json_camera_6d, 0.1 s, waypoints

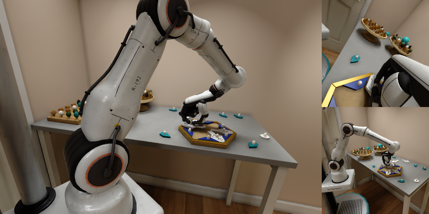R 155 90 758, -8 94 34, -84 -24 48, 0, tips 24 51 154, 26 82 156, 9 62 97, -14 58 87, -30 57 78. Base. Camera 361, 3 -95 -32
{"arm": {"position": [0.155, 0.090, 0.758], "rotation": [-0.536, 0.247, -0.807, -0.841, -0.244, 0.484], "gripper": 0.000, "thumb": [0.024, 0.051, 0.154], "index": [0.026, 0.082, 0.156], "middle": [0.009, 0.062, 0.097], "ring": [-0.014, 0.058, 0.087], "little": [-0.030, 0.057, 0.078]}, "base": [0.000, 0.000, 0.000]}

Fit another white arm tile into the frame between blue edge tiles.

{"arm": {"position": [0.153, 0.096, 0.760], "rotation": [-0.558, 0.236, -0.796, -0.827, -0.234, 0.511], "gripper": 0.000, "thumb": [0.024, 0.052, 0.153], "index": [0.026, 0.080, 0.155], "middle": [0.009, 0.062, 0.097], "ring": [-0.014, 0.058, 0.086], "little": [-0.030, 0.057, 0.079]}, "base": [-0.001, 0.000, 0.000]}
